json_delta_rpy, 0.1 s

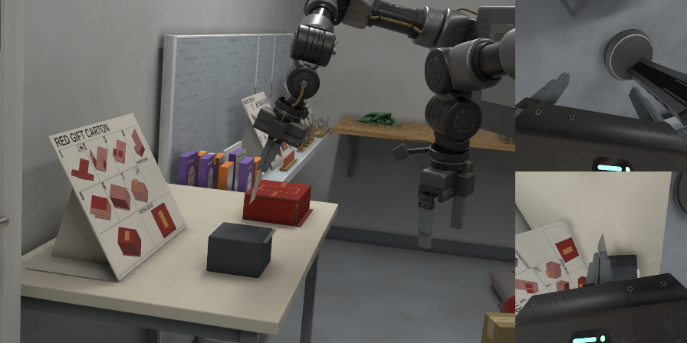R 596 -192 187, 30 -15 -94, -85 41 -34, 0. L 379 247 165, -8 -10 -99, -79 -60 12, 110. Base. Camera 1009 1430 506, -23 -95 -20, -97 22 7

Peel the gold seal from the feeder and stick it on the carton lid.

{"right": {"position": {"x": -7.7, "y": -23.1, "z": 0.2}, "rotation": {"roll": -0.5, "pitch": -0.6, "yaw": -0.2}}}
